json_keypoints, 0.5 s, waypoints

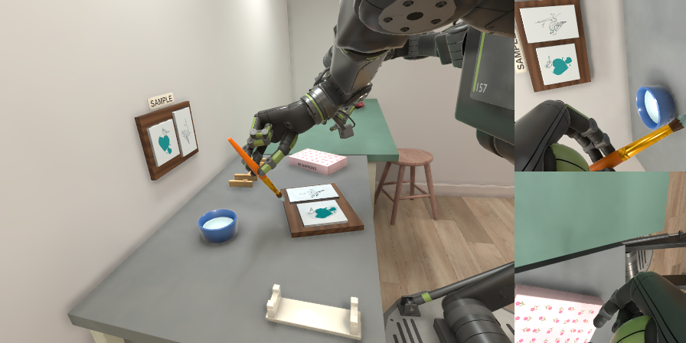R 362 -342 119, 50 64 -59, -71 -8 -70, 8, tips 15 30 125, 16 63 125, 7 44 75, -10 40 66, -22 39 59. L 524 94 153, 43 69 -58, -85 53 0, 8, tips 15 -35 125, 24 -57 125, 7 -58 125, -10 -43 56, -22 -42 51. Base. Camera 433 568 341, 18 -91 -38, -98 -15 -11
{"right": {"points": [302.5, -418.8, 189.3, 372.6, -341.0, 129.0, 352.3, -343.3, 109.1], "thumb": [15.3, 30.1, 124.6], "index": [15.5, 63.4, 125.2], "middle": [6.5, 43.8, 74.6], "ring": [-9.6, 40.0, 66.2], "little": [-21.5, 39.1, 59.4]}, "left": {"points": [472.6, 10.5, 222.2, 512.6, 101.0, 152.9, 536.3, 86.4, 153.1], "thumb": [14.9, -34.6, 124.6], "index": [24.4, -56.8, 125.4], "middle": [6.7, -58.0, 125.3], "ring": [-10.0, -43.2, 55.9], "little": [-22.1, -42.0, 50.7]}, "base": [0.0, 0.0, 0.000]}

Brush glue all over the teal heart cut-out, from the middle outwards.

{"right": {"points": [301.4, -418.5, 189.4, 372.4, -341.5, 129.3, 352.0, -343.4, 109.5], "thumb": [15.2, 30.5, 124.3], "index": [15.4, 63.8, 125.2], "middle": [6.5, 43.7, 74.6], "ring": [-9.6, 40.1, 66.4], "little": [-21.4, 39.1, 58.5]}, "left": {"points": [392.7, -9.1, 201.1, 435.2, 79.9, 132.1, 452.3, 69.5, 132.1], "thumb": [16.8, -51.5, 118.2], "index": [21.7, -47.6, 121.6], "middle": [5.8, -51.1, 122.2], "ring": [-10.2, -43.0, 55.8], "little": [-21.7, -42.1, 50.7]}, "base": [-0.3, -0.3, 0.000]}
